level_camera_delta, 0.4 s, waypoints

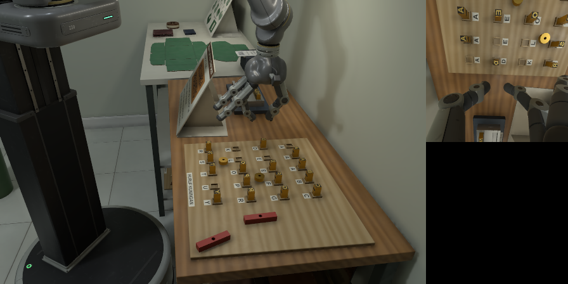R 141 451 886, -2 100 0, -99 -2 -10, 27, tips 0 -26 176, 30 122 160, 0 24 178, -30 124 157. Base. Camera 1372, 0 53 85, 100 0 0

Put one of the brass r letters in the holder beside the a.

R417501452499500500500t500500500i500503497m500500500r500500500 B500500500
